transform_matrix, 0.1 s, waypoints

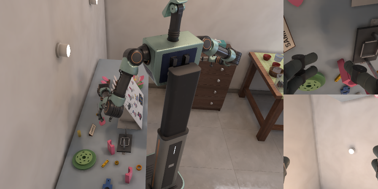R 431 -571 1148, 85 52 -7, -52 85 2, 126, tips 0 -75 146, 12 74 147, -12 74 147. L 187 385 937, -40 11 -91, -57 -81 15, 41, tips 0 30 145, 12 -29 147, -12 -28 146. Base. Camera -999 718 2192, 69 -35 -64, -42 -91 5
right matrix: -0.070 -0.524 0.849 0.431 -0.021 0.852 0.524 -0.571 -0.997 0.019 -0.070 1.148; gripper: 0.126; thumb: 0.000 -0.075 0.146; index: 0.012 0.074 0.147; middle: -0.012 0.074 0.147
left matrix: 0.720 -0.568 -0.399 0.187 -0.577 -0.809 0.111 0.385 -0.386 0.151 -0.910 0.937; gripper: 0.041; thumb: 0.000 0.030 0.145; index: 0.012 -0.029 0.147; middle: -0.012 -0.028 0.146
base: 0.000 0.000 0.000

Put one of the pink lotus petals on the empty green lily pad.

right matrix: -0.069 -0.524 0.849 0.431 -0.022 0.851 0.524 -0.570 -0.997 0.017 -0.070 1.149
left matrix: 0.627 -0.683 -0.376 0.198 -0.700 -0.705 0.114 0.381 -0.343 0.191 -0.920 0.933; gripper: 0.017; thumb: 0.000 0.018 0.145; index: 0.012 -0.018 0.146; middle: -0.012 -0.018 0.146
